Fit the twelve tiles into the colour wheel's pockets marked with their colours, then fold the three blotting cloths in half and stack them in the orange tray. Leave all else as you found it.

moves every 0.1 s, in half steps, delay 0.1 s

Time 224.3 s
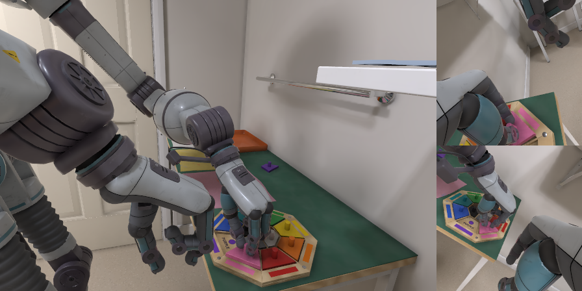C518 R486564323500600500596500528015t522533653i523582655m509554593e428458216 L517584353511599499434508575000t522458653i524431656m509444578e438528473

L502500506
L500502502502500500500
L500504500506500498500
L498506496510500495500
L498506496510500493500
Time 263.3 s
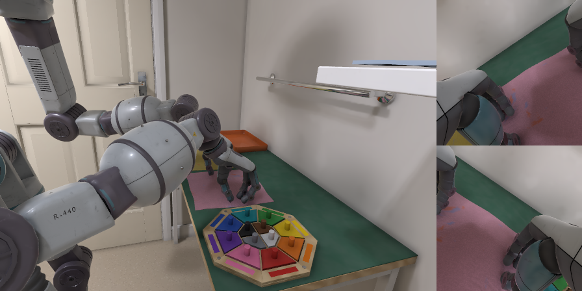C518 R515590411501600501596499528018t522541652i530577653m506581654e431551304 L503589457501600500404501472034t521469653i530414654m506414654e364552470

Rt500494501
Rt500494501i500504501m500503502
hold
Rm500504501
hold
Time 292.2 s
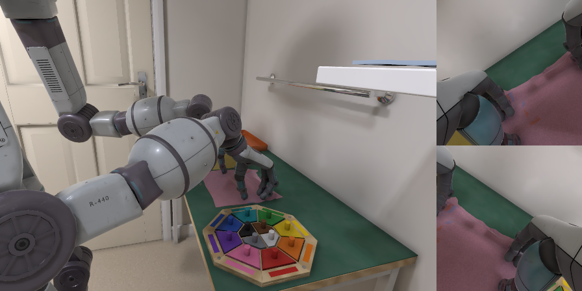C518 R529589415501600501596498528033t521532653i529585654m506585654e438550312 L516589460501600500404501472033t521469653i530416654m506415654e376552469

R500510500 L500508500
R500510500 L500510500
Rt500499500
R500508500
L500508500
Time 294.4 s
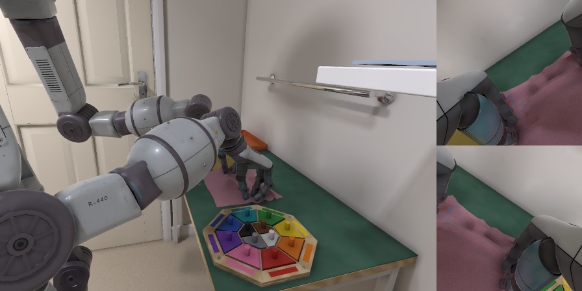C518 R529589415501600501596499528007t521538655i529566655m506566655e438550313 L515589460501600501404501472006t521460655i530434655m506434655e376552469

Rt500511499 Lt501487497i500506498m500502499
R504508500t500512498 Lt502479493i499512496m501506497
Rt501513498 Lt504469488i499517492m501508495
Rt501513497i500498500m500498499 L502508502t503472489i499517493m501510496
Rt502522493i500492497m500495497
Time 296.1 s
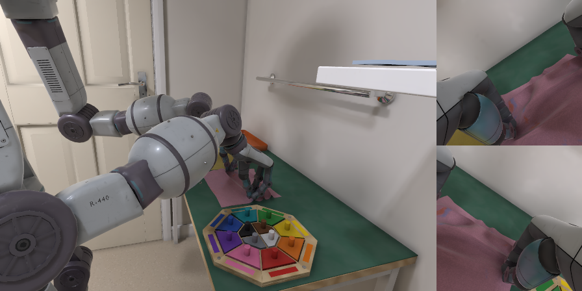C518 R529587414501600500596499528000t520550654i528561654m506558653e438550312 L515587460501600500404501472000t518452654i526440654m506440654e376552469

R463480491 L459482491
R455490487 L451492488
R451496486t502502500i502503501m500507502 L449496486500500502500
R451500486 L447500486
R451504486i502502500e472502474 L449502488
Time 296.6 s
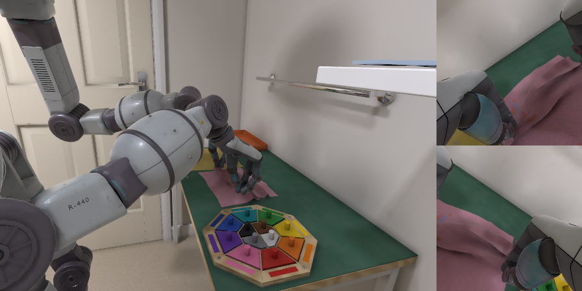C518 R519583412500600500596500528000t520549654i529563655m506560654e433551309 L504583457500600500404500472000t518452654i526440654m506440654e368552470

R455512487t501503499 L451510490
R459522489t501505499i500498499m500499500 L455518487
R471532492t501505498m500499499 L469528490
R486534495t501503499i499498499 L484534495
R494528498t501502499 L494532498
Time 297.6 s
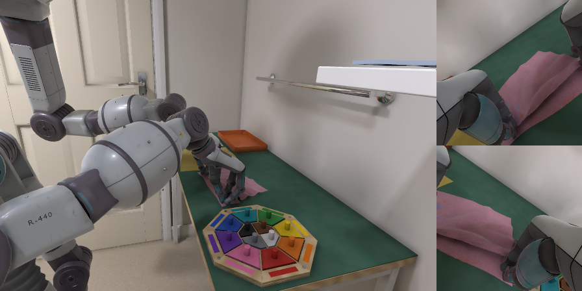C518 R508590409500600500596500528000t520552653i530562655m506560654e424552303 L493589455500600500404500472000t518452654i526440654m506440654e355551468

hold
hold
Ri494487494
hold
hold
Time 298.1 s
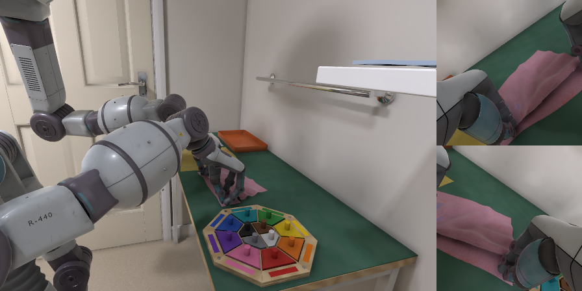C518 R508590409500600500596500528000t520553653i535557653m506560654e424552303 L492590454499600500404499473000t517451653i526440654m506442653e354552468

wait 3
R502506500 L502506500
R500506498 L502502500
R494506496 L504498500
R490506495 L504492502
R484506495 L504486502
R479506494 L504484502
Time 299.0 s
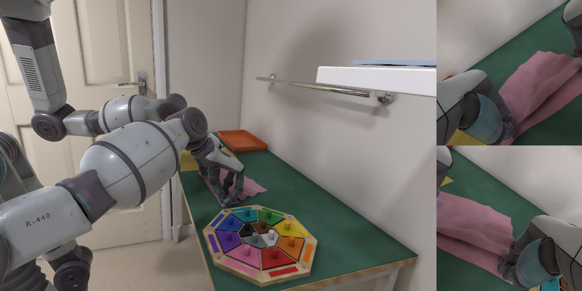C518 R507590408500600500596500528000t520554652i535557653m506560654e423552303 L493589455499600500404499473000t518451653i526440654m506442653e355552468

R479506492 L506484502
R479506492 L510484503
R479506494 L512488503
R479506494 L514492505
R479506494 L514496505
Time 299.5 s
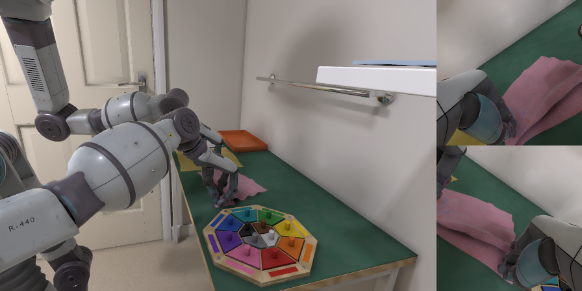C518 R503590407501600499596499528000t520554652i535557653m506560654e419552300 L495585455500600500404499472000t518451653i526440654m506442653e358552469

R479506494 L517498507t503498500i504496501m500494502
R479506494 L517500507
R479506494 L517500507m500495501
R479506494e491496487 L514500505t502496499i501501499
R481506493e493496486 L512500505i500502499m500500499
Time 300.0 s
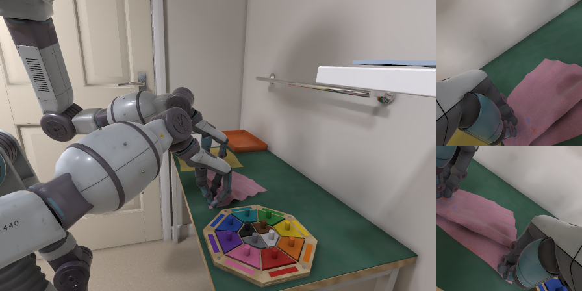C518 R498590405501600499596499528000t520554652i535557653m506560654e416552298 L499584457499600500404499473000t520451654i530436655m506437655e362552469

R488506495e493498490 L508498503t502498499i500501499
R492506497e494500496 L504500502t502498499
Lt502497499i500502499
Lt501496499
L500502500
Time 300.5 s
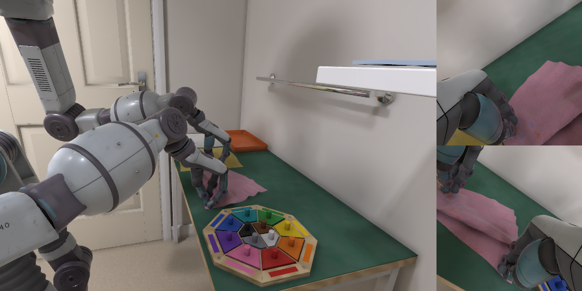C518 R496590404501600499596499528000t520554652i535557653m506560654e415552296 L501584458499600500404499473000t520449653i530435654m505436654e364552470

hold
R498504498
R498498498 L502500502
R500490500500498502500 L504500502
R504474502500496502500t504523490 L506498504500504500500
R512460503502494502500 L508500505500506500500t501497499
R527462512502494500500 L513500509500506500500
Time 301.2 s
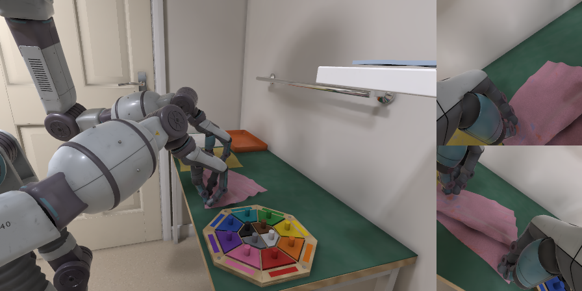C518 R496587404500600499595500530000t520554652i535557653m506560654e416551296 L502584458499600500404499474000t520449653i530435654m505436654e365552470

R542474519500492500500 L515500509500508500500
R552486526500492502500t501497501i495507501m500504500 L517498509500508498500
R556494528500490502500 L517498509500508498500
R558498528500490500500e556494524 L515500509500508500500
R558496528500492500500t502502499i499499499m500500499e554492522 L515498509500508500500
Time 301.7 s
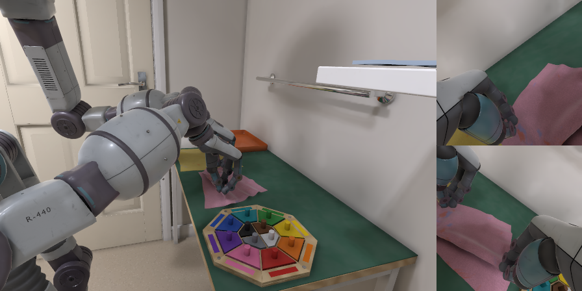C518 R506581410499600500593501537000t519553653i532563654m506563654e427551301 L506583460500600500402500480000t520449653i530435654m505436654e368550474

R556498528502492500500t502501499i500498499m499500500e550492524 L515500509498508500500t501498499
R556496530502492500500t502500500i500499500e546490527 L515500509498506500500
R555502532500494500500t502500500i500499500e542492531 L513506509500506500500
R555502536500496498500 L513506507
R549508538i500499500 L508514505500504500500
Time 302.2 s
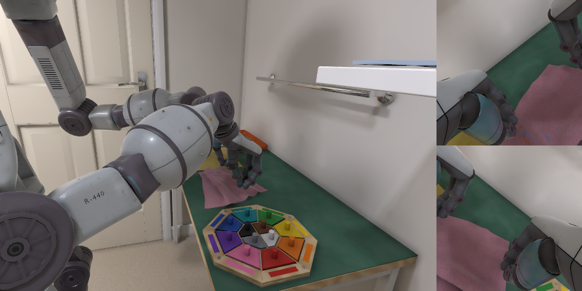C518 R522580418499600500590501543000t519553652i531564655m505564654e441548309 L510583463500600500401500487000t520450653i530436654m505436654e372549478

R545510543t501500500 L506518504
R545512543 L506516504
R541520539i500500499 L504516502
R530530526t501500499 L502516502
R515538515m501500500 L502516502
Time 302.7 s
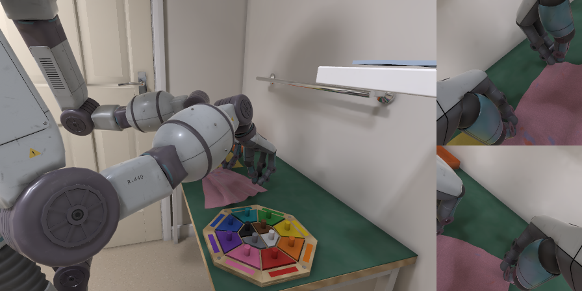C518 R534584428499600499590501544000t519553652i531564655m505564654e449547321 L512587464500600500401500489000t520450653i530436654m505436654e373548479

R504534506 L502510500
R502520502 L500504500
R500508500
Rt502505499i499493499m500495499 L500502500
Rt503515495i499487496m500492497
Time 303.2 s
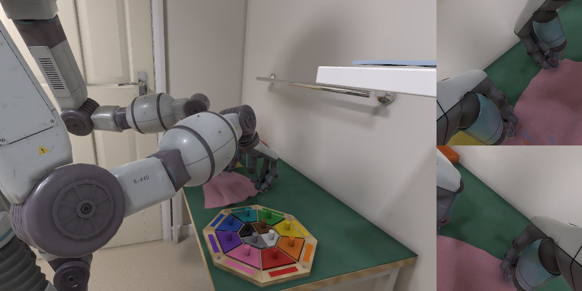C518 R537590431499600500590501544000t519552651i531564654m506563654e449547324 L512589464500600500401500489000t520450653i530436654m505436654e373549478

Rt504524491i498481493m501489496
Lt502488496i499511497m501507498
R498504500 L500502500t504479492i498518494m501510497
Rt504521491i494490495 Lt504474490i498520492m501510496
L500504500
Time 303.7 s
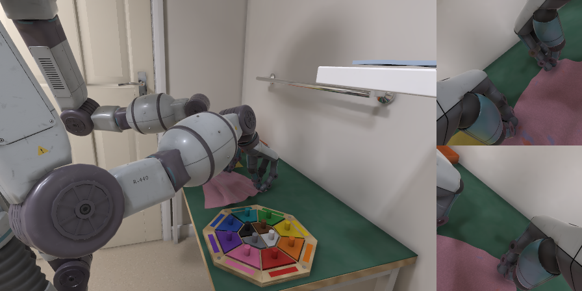C518 R537590430500600500590500544000t520556651i535556653m506561654e449547324 L512590464500600500401500489000t519449652i529438655m506439654e373549478

Ri493490495
R498502502
Ri495487494 Li495515493
R502504500i499483493 L506504502
R508504497 L514504501
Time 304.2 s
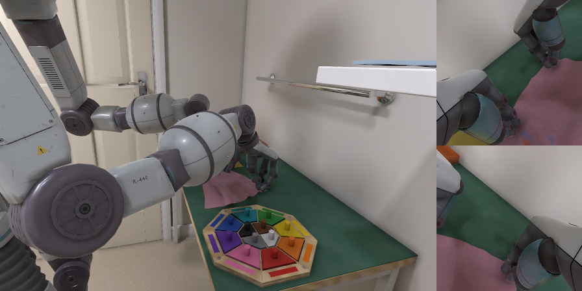C518 R536590430500600500590500544000t516556651i527560654m505562655e449547324 L512590464500600500401500489000t520448652i534442653m506440654e373549478

R517504493 L524502502500498500500i494511495
R525502488502502500500i497486494 L534504501
R527504486t506522491 L540504501500498498500
R525504486500504500500 L540502499500498498500
R525504486i496487494 L540502501500496500500
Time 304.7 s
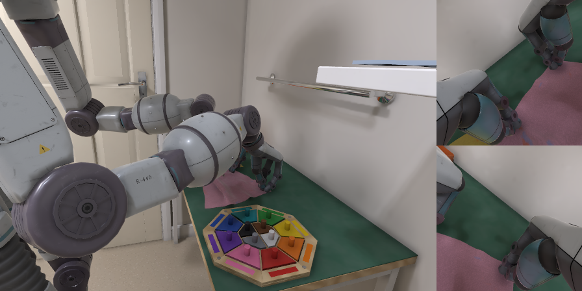C518 R540590429500600501590500543000t518556651i533557653m506561655e451546323 L518590464500600500401500487000t520447652i535445652m506440654e379549477

R525504486500502500500 L540504501
R527504484500502500500 L540504501500498498500
R527504484500504500500 L538504501500498498500t505477490
R527504486 L538504501500496500500
R527504486500502500500 L538502501
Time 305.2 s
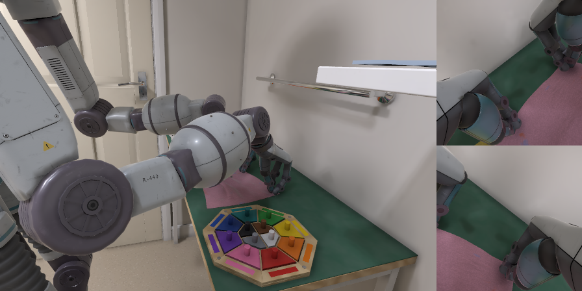C518 R546590425500600500591500541000t518556651i531558653m506562655e453545323 L528590464500600500401500485000t520447652i535445652m506440654e389549475

R529504486500502500500 L538504501500498498500
R527504488500502500500 L538504503500498498500
R527504492500502500500 L538502503
R530504496500502500500 L538502505500498500500
R532504498500502500500 L539504507
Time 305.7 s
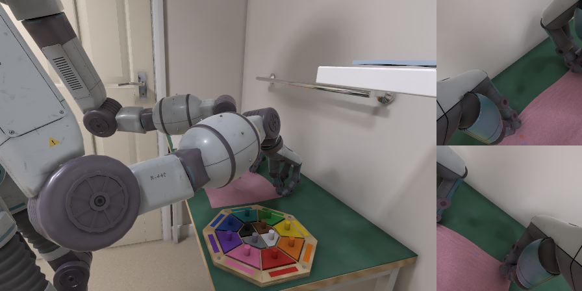C518 R553590423500600501592500539000t518556651i531558653m506562655e456543323 L538590465500600500401500483000t520446652i535445652m506440654e398547472

R530504500498502500500 L539504507500498498500
R528504502500502500500 L537504507500498498500
R526504504500502500500 L535504507500498500500
R520504502 L529504506500498500500
R514504503 L520502504
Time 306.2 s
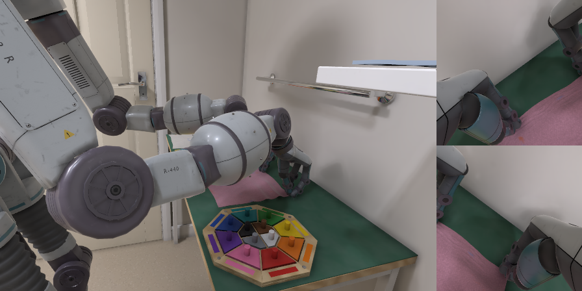C518 R560590423499600500593501537000t518556651i531558653m506562655e460541327 L547589467500600500402500481000t520446652i535445652m506440654e407545471

Rt503495502i499507502m500503500
Rm499504500
R502502500t502495501i500507501
Rt502495501i501505501m499503501
Rt502495501
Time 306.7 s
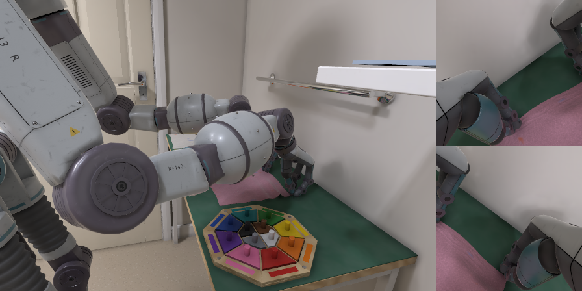C518 R562590423499600500593501537000t517555651i531561654m505564654e461541327 L550589467500600500402500481000t520446652i535445652m506440654e409545470

Rt502497500i502505501
hold
Rt501498500
hold
R500500500 L500500500
R500496500i502506501 L500496500
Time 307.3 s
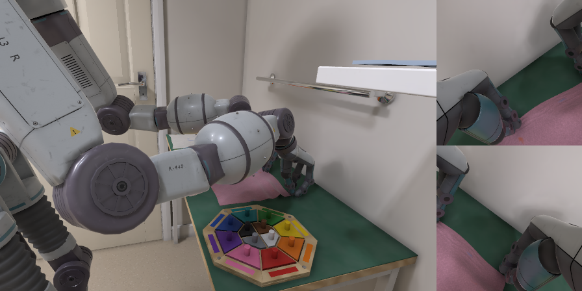C518 R562590423499600500593500537000t517553651i532559654m505565655e461541327 L550589467500600500402500481000t520446652i535445652m506439654e409545471

R500490500 L500490500
R498482500500502498500t501498500i503511503 L500482500
R496474500t501490502i503513504m499507501 L496476498502500500500t503489495i495502499m500499499
R490474501t500472503i502532505m498526504 L492474499t502516502i497481504m499478503
R484478499t501458501i500543501m500538501 L484478497t502534503i498458504m499461502
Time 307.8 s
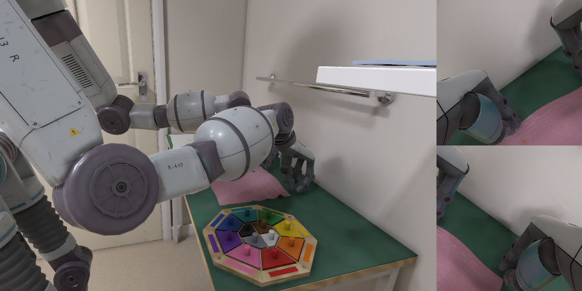C518 R562585423500600500593500536001t517547652i534567656m504570656e461541327 L549585467500600500402500480000t519447652i533443653m506437654e409544471

R476486498500500500500t502463500i500537500m501528499 L478484498t502543502i499456502m499460502
R472494496t502478499i498516497m502513497 L472494496500498500500t501531500i498466498m501479499
R470498496t502492500i498508497m501508498 L470498496t500517499i498482497m501488498
R470498496t501499500i497503497m501506498 L470500496t501507499m501495498
R470500496500502500500t501501500 L470500498t500503499
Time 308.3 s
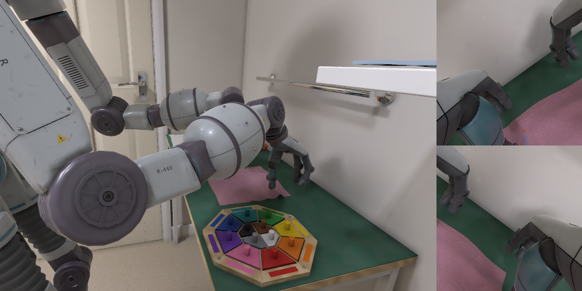C518 R555582422501600500593499536079t519506653i532606656m505606656e458543324 L543582466501600501402501480075t521490654i530394655m506395655e404546472

R468502496t501501500i499501499 L470500498
R468502498 L470500496500500500500
R470500496 L470500496
R470500496500500500500t501501500i499499500m501499500 L470500496
R470500496 L470502496
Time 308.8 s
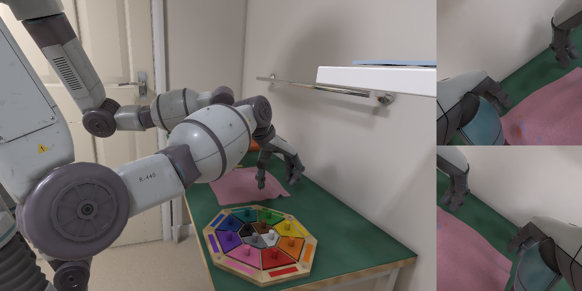C518 R547582421501600501594499535081t520507653i531608655m505608654e452545322 L534582466501600501402501479079t521492653i530392655m506393654e396548473

R468500498 L470500496
R470500498e485506487 L470500496500498500500
R470498498e485506487 L470500496
R470504496500502500500e481506487 L470504496
R470508496 L470506498
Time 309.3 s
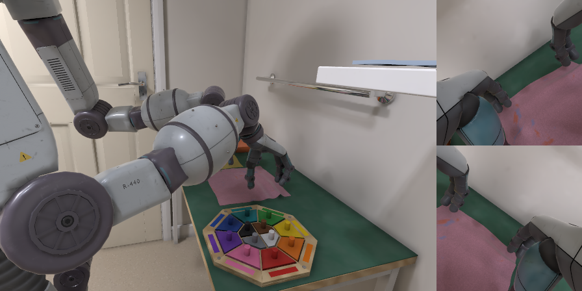C518 R538582421501600501594498535079t521508653i530608655m506608655e447547319 L526582464501600501402501479079t521492653i530392655m506393654e388549473

R476514496 L476512498
R480522496 L480522496500500500500
R486526497 L486524497
R490522499 L490522497
R494516498 L494518498
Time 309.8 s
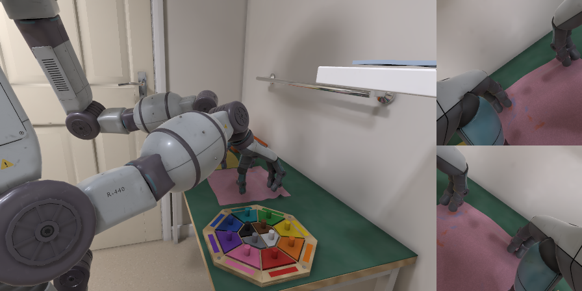C518 R533587420501600501594498534079t521508653i530608655m506608655e442549316 L521586464502600501402502479079t521492653i530392655m506393654e381550472

R496512498 L498512498
L500504500
hold
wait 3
R500502500 L500502500
R500506500 L500504500
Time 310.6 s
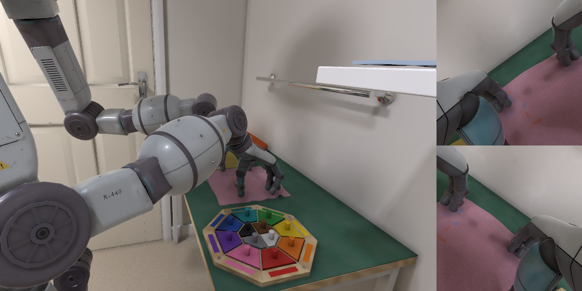C518 R532588420501600501594498534079t521508653i530608655m506608655e441549316 L520588463502600501402502479079t521492653i530392655m506393654e380551472

R500508500 L500508500
R500508500 L500508500
R500506500 L500508500
R500508500 L500508500
R500510500 L498510500
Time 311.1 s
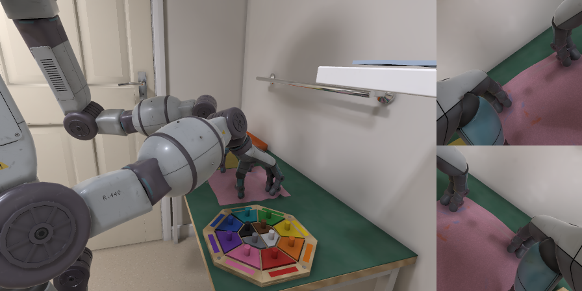C518 R532590420502600501594498534079t521508653i530608655m506608654e441549316 L520590464502600501402502479079t521492653i530392655m506393654e380551472

hold
R500508500t501501501 L500508500
Lm500500501
Lt501500501
hold
R500506500
Rm499499501 L500508500
Lt501501500
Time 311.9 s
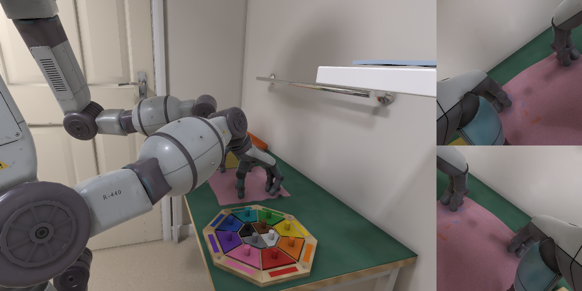C518 R532590419501600500594499534079t521509654i530608655m506608654e441549316 L520589464502600501402502479078t521491654i530392655m506392654e380551472

Lt501502500
Rt501500500 Lt500498500i500502500m500501500
Rt501501500i500497500m500497500 Lt501492500i500506500m500503500
Rt501505500i500494500m500494500 Lt501483499i500511500m500507500
R502506500500500500500t501508500i500491500m500490500 L500506500t502473497i499516499m500510499
Rt500511500i500490500m500488500 Lt502473497i499515499m500512499
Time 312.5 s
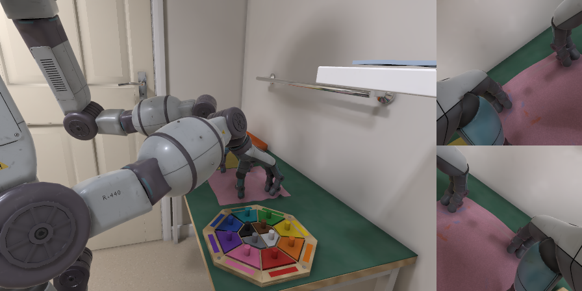C518 R532590420501600501594498535077t521509653i530605655m505607655e441549316 L520589463501600501402502479073t521488654i530398655m506393654e380551472

R500508500t500511500i500489500m500501500 Lt502476496i500515498m500514499
Rt500511500i500489500 Lt501484496i500516497m500513498
Rt500510500i500489500 Lt500488497i500515497m500513499
R502506500t500511500i500495500 L500506500t500490498i500512498m500510499
Rt501511500i500496500 L502506500i500508499m500508500
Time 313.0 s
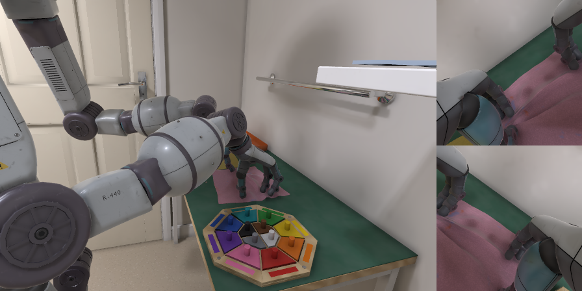C518 R532590419501600501594499535059t521516654i530588655m505604655e441550316 L520590463502600501402502479017t524454648i529420652m506414652e380551472

Rt501512500 L502506500t500497500m500506500
R502508500t501504499i500497500m500498500 L500508500t499502502i500501501
Rt501514497i500491498m501493499 Lt499506503i500498502m500502501
Rt502523495i500484496m501489499 L498510500t499508503i500497502
Rt502526494i500484495m500488498
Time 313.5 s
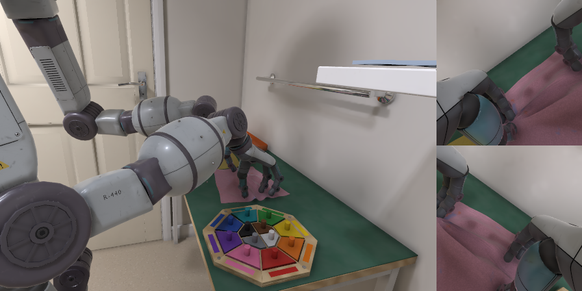C518 R532590420501600501594499535048t521524653i530582654m506604655e441549316 L520590464502600501402502479008t523452650i529426652m506421653e380551471

Rt502518495i500488496m500489498 Lt499506502m500501501
R498508498t501510497i500492498m500491499 Lt499507502i500496501
R500506500t500503500i500495500 Lm500500501
R500506500t499500501i499497501 L496510500t499507502i500497501
R500508500t499498502m500497501 Li500497501
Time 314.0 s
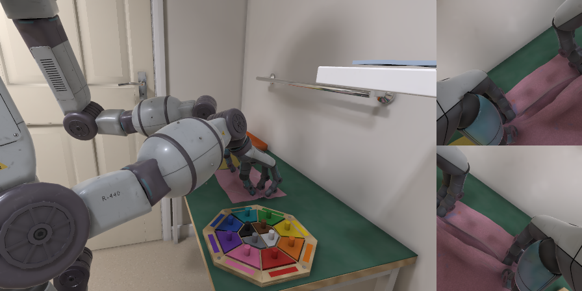C518 R532590420502600501594498535011t523547649i530567651m506591653e441549316 L521590464502600501402503479012t522455651i529424653m506422653e380551471

Rt499496502i500500501 L498510500t499507502
R498508498t499494502i500501501
Rt499494502 L498508500
Rt499493502i500502501
Rt499493502m500499501
Rt499492502i500502501
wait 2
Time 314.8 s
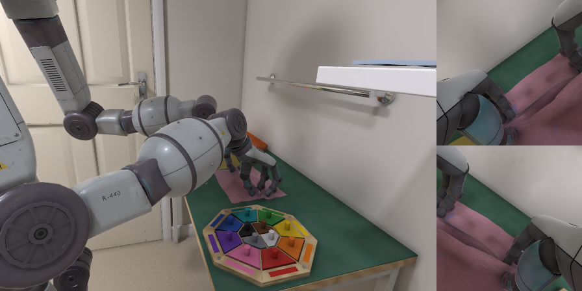C518 R533590420502600501594497535016t522543651i529568653m506590654e441550316 L521590464502600501402502479014t522457651i529423654m506422654e380551471

Rt500493502
R498508498t500492502i500503501m500500501 Lt499507502i500497501m500499501
Rt499484503i501514503m500506501 L498508500t499516503i500488502m500489502
R498508498t499472502i500525502m500515500 L498506500t499529503i500477502m500476502
R498506498t500470501i500538500m500518500 Lt500530502i500471501m500470501
Rt500469500i500534499m500515500 Lt500533499i500476499m500475499
Rt500474499i500526497m500507500 L498508500t500529498i500485498m500481498
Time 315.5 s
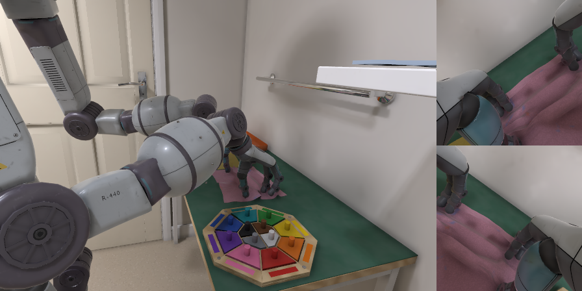C518 R532590419502600501594498535061t522520653i530599656m506606654e441550316 L520589464502600501402502479059t522477654i529398656m506398655e380551472

Rt500477499i500509499 Lt500525497i500495499m500488498
R498506500t500482498i500499500 Lt500519498
R498508500 L500506500m500494500
Rt500502501m500500501 Lt500492502i500505501m500502501
Rt500514502i500495501m500497500 Lt500480502i500509500m500507501
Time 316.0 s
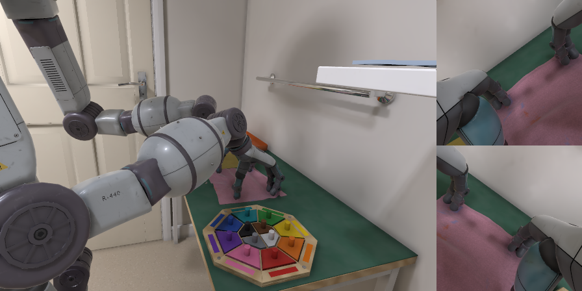C518 R532590419502600501594498535096t521494652i530611654m506610654e441550316 L520590463502600501402502479100t522507651i529389654m506384653e380551471

Rt501521502i500492501m500496500 L500506500t501471502i500514500m500510501
Rt501522501i500490501m500495500 L498508500t501472500i500513500m500509500
Ri500493500m500495500 L500510500t501478500i500509500m500508500
Rt501512500m500496500 Lt501487499i500504500m500506500
Rm500496500 L504508502m500506500
